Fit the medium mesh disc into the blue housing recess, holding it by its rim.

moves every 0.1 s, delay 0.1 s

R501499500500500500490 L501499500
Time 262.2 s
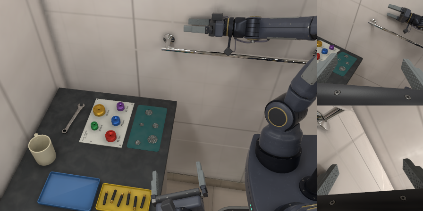C548 R522672499402507521478463410110e630634437 L509695366497507600595470505110e573642302

R497504496504498497500
R490511489509494492471
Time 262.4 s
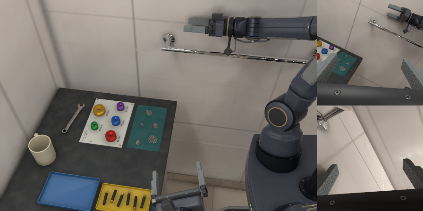C548 R522672499402507521478463410110e630634437 L509695366497507600595470505110e573642302

R483519482516489487500
R477525476522484483460
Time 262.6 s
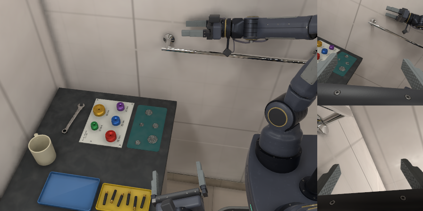C548 R519676496402513516481473406096e629634438 L510695366497507600595470505110e573642302

R474530474526482482472 L501500500
R473534473529480481466
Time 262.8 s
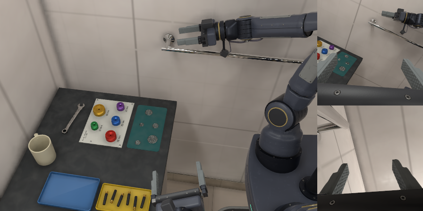C548 R514682490403524507491492401067e627634442 L509695366497507600595470505110e573642302

R476535473529478483500
R477537474529476484485
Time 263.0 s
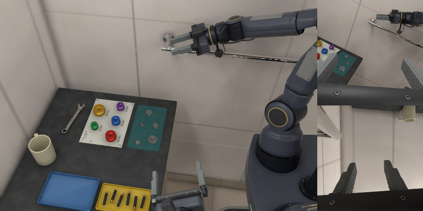C548 R508689485407537499507514401040e623633446 L509695366497507600595470505110e573642302

R479539476528475485500
R482540479527475487500
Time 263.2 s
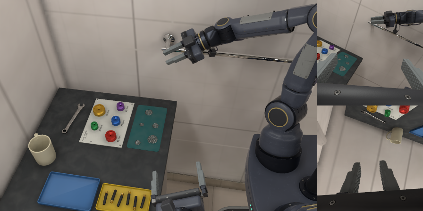C548 R502698479413549492527532409031e618634452 L509695366497507600595470505110e573642302

R485542481525474489500
R487544482523473489500
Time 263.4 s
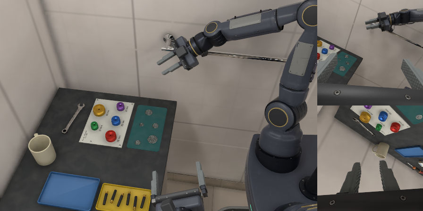C548 R498707475420559486547546424031e612635458 L509695366497507600595470505110e573642302

R489545484521472489500
R492548484520470488500
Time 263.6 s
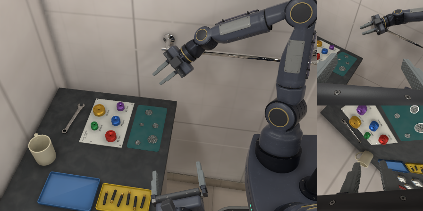C548 R495716471429568481564552444031e605637464 L509695366497507600595470505110e573642302

R495550485519469486500
R497551487518470484500
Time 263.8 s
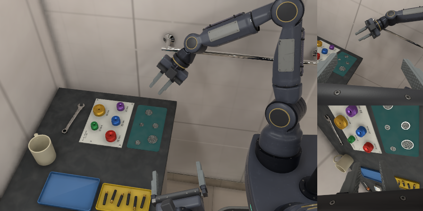C548 R493727468441577477580552469031e596640470 L509695366497507600595470505110e573642302

R499552489518470482500
R501552491519470480500e446524504
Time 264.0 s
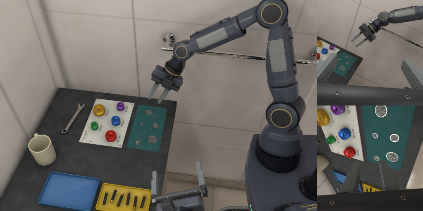C548 R492739465456587476590543494031e586644474 L509695366497507600595470505110e573642302

R502549494520472480500
R503543497519475482500
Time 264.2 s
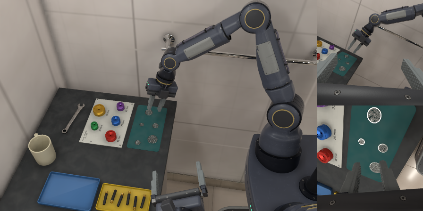C548 R492747464471593479594532514031e575649475 L509695366497507600595470505110e573642302

R503534498516480485500
R503525500513486488500
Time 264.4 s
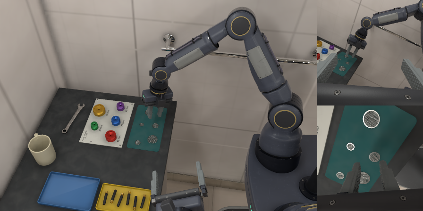C548 R493759463491599491591512539031e564654473 L509695366497507600595470505110e573642302

R503514500508492493500
R502505500
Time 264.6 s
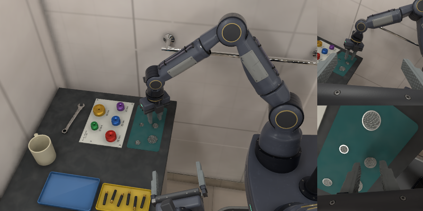C548 R493763463498600497588503547031e557657470 L509695366497507600595470505110e573642302

hold
R501499500500500500500
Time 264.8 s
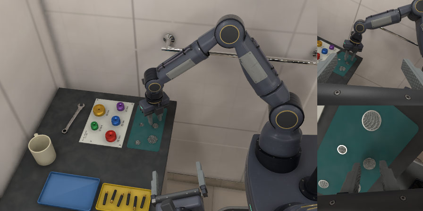C548 R493764463500600500587500549031e555658469 L509695366497507600595470505110e573642302

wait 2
R500503499
R500509499
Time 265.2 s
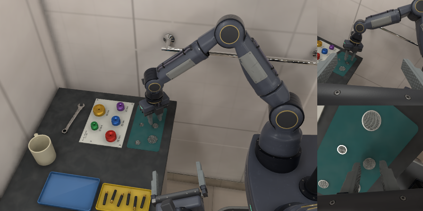C548 R493764463501600500587499549031e555658469 L509695366497507600595470505110e573642302

R501511499
R501509499
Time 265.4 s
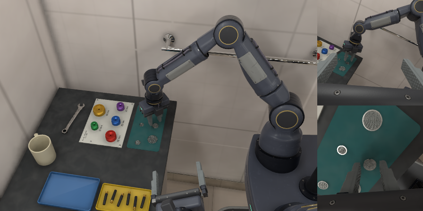C548 R493766463501600500587500549031e554659469 L509695366497507600595470505110e573642302

R501507499
R501506500
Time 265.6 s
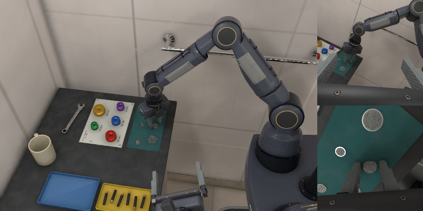C548 R493769463501600500587499549031e553660469 L509695366497507600595470505110e573642302

hold
R501501500
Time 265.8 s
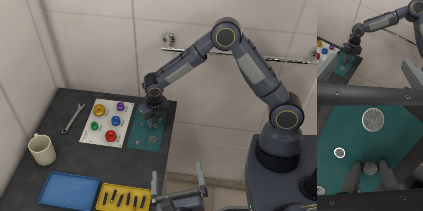C548 R493770463501600500587500549031e553660469 L509695366497507600595470505110e573642302

hold
hold
R501501500500500500497
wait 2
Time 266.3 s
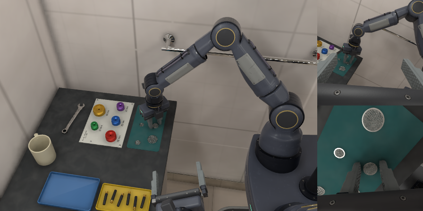C548 R493770463500600500587500549031e553660469 L509695366497507600595470505110e573642302

R501501500500500500496
hold
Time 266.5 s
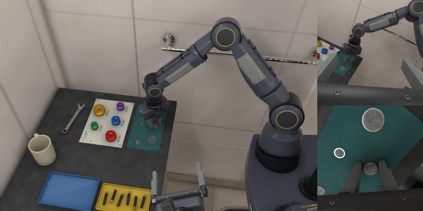C548 R493770462500600500587500549028e553660469 L509695366497507600595470505110e573642302

R501501500500500500497
hold
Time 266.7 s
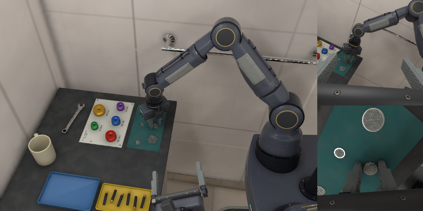C548 R493770462500600500587500549027e553660469 L509695366497507600595470505110e573642302

hold
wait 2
R501497500
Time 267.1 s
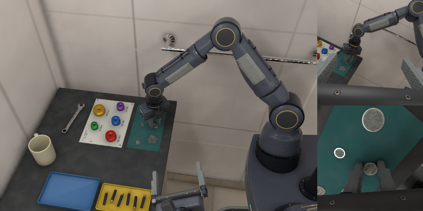C548 R493770462500600500587500549024e553660469 L509695366497507600595470505110e573642302

R501493500
R499486500
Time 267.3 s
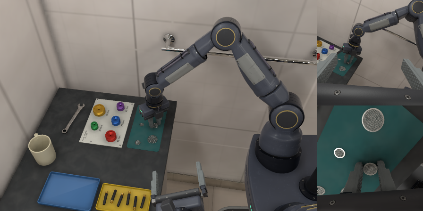C548 R493770463500600500587500549025e553660469 L509695366497507600595470505110e573642302

R496481500
R488483501
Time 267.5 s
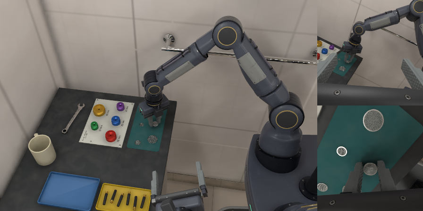C548 R493766463500600500587500549025e554659469 L509695366497507600595470505110e573642302

R480487501
R475493501
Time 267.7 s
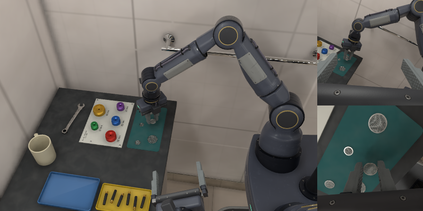C548 R489763463500600500587500549025e554659468 L510695366497507600595470505110e573642302

R473496502
R472498502
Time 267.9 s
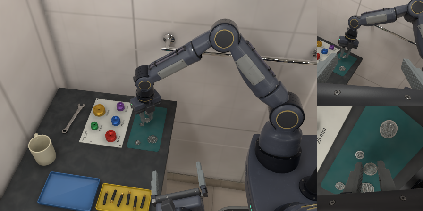C548 R483762463500600500587500549025e551661467 L509695366497507600595470505110e573642302

R472499502
R474500502
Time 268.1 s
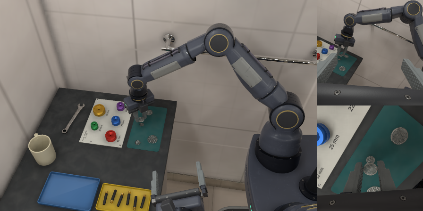C548 R479761464500600500587500549025e547665467 L509695366497507600595470505110e573642302

R476500502e484521498
R478500501
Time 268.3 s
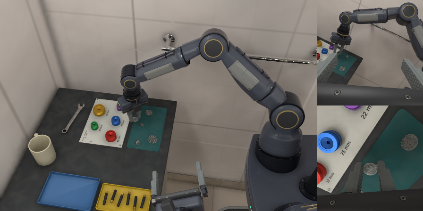C548 R473762464500600500587500549025e543669465 L509695366497507600595470505110e573642302

R480500502
R481500501
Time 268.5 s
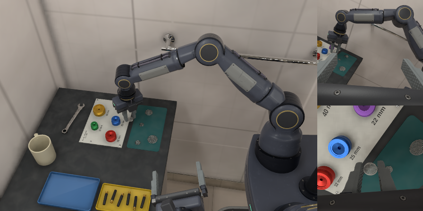C548 R468762465500600500587500549025e540673465 L509695366497507600595470505110e573642302

R482500501
R483500501
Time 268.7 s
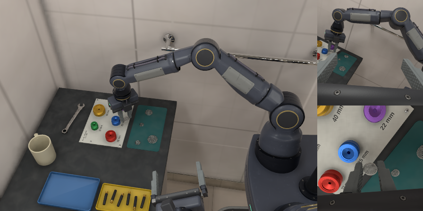C548 R462762465500600500587500549025e537677464 L509695366497507600595470505110e573642302

R484499501
R486500501
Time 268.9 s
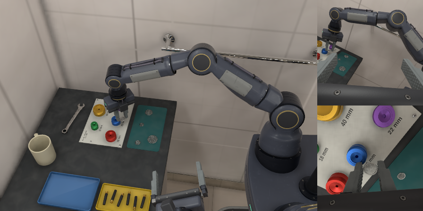C548 R459762465500600500587500549025e535681462 L509695366497507600595470505110e573642302

R488500501
R491500501
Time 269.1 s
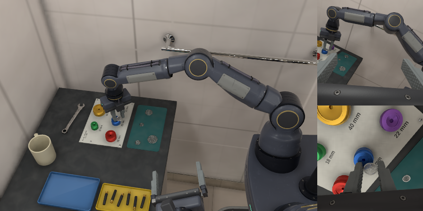C548 R455762466500600500587500549025e532685461 L509695366497507600595470505110e573642302

R493499501
hold
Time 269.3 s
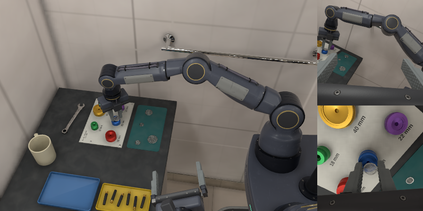C548 R453762466500600500587500549025e531688459 L509695366497507600595470505110e573642302

hold
hold
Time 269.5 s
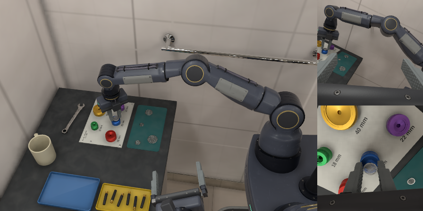C548 R453762466500600500587500549025e530690459 L509695366497507600595470505110e573642302

R501499500
hold
R501500500
R500501501
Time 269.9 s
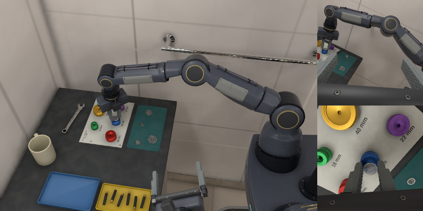C548 R453762466500600500587500549025e530690459 L509695366497507600595470505110e573642302

R500501502
R500501502
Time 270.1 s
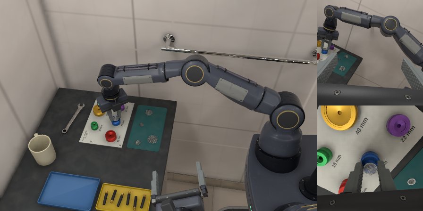C548 R452762466500600500587500549025e530691459 L509695366497507600595470505110e573642302

R501502501
R501502501
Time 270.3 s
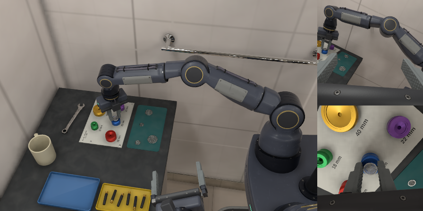C548 R452763467500600500587500549025e529691459 L509695366497507600595470505110e573642302

R501502501
hold
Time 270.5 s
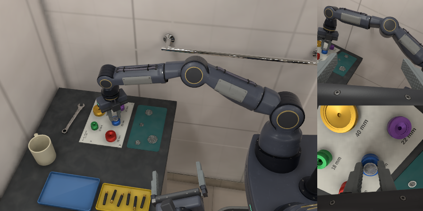C548 R452763467500600500587500549025e529692459 L509695366497507600595470505110e573642302

hold
R501500500500500500504
hold
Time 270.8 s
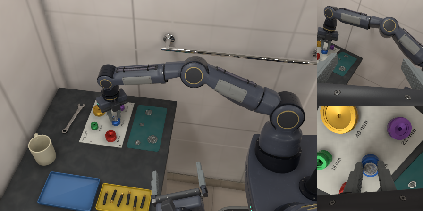C548 R452764467500600500587500549025e529692459 L509695366497507600595470505110e573642302

hold
hold
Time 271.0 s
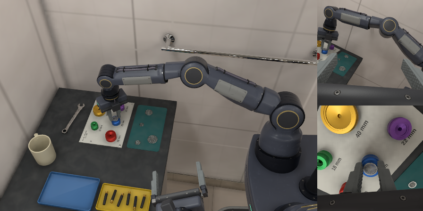C548 R452763467500600500587500549025e529692459 L509695366497507600595470505110e573642302

hold
hold
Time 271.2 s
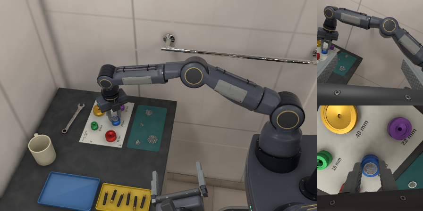C548 R452763467500600500587500549028e529692459 L509695366497507600595470505110e573642302

hold
R502500500
R503500501
R504500501
